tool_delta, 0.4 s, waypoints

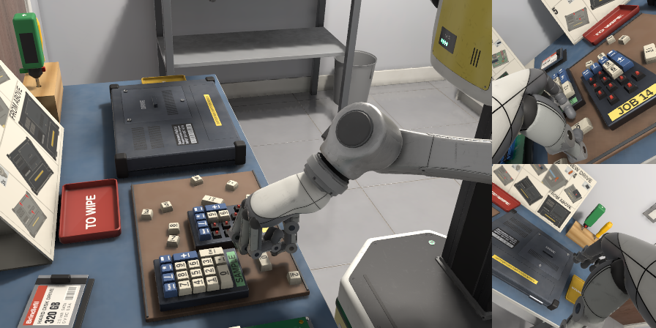R -5 311 1164, 0 100 0, -97 0 -23, 104, tips 9 -10 133, 25 112 135, 7 113 135, -11 113 131. L 37 542 607, -9 100 -2, 97 9 23, 8, tips 17 -34 122, 18 -68 124, 7 -47 80, -11 -44 71. Camera 569, 1 54 84, 100 -2 0

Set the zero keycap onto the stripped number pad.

R499500500500500500500 L501502512501500500493t501495500i501505500m500500500r500500500
